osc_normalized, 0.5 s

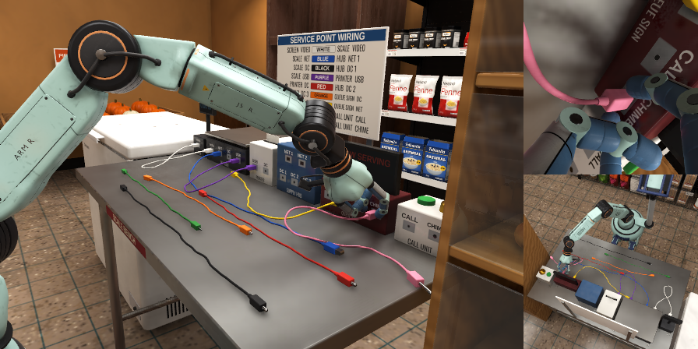R 661 -255 848, 63 -2 -78, 78 -2 63, 34, tips 0 29 103, 20 11 147, -20 11 147. Base. Camera 31 -738 1153, 57 77 -28, 81 -59 1

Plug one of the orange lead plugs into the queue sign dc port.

[-0.344, 0.444, 0.151, -0.004, 0.020, 0.343, 0.53, 0.000, 0.000, 0.000, 0.000, 0.000, 0.000, 0.000, 0.000, 0.000, 0.000, 0.000, 0.000]
